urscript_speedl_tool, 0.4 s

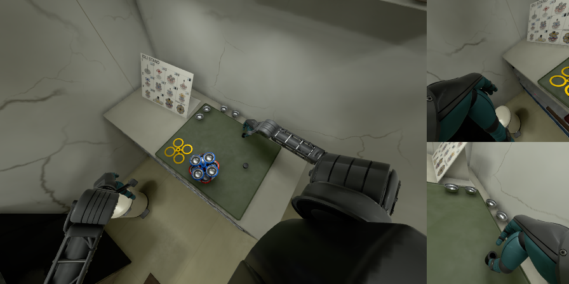R 200 773 465, -17 98 -2, -14 0 99, 20, tips 15 22 124, 15 71 125, 7 44 74, -10 40 66. L -346 566 95, 0 100 0, 76 0 -65, 96, tips 15 12 123, 21 -106 124, 4 -106 125, -13 -107 122. Base. Camera 1673, 0 89 45, 100 0 0

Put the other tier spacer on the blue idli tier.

speedl(in_tool([-0.014, 0.003, 0.056, 0.00, 0.00, 0.00]), a=5) # right
rq_move(205) # right
set_thumb([0.000, 0.005, 0.000]) # right
set_index([0.000, -0.005, 0.000]) # right
set_middle([0.000, 0.000, 0.000]) # right
set_ring([0.000, 0.000, 0.000]) # right
speedl(in_tool([0.000, 0.000, 0.000, 0.00, 0.00, 0.00]), a=5) # left
rq_move(0) # left
set_thumb([0.000, 0.000, 0.000]) # left
set_index([0.000, 0.000, 0.000]) # left
set_middle([0.000, 0.000, 0.000]) # left
set_ring([0.000, 0.000, 0.000]) # left
set_base([0.000, 0.000, 0.000])
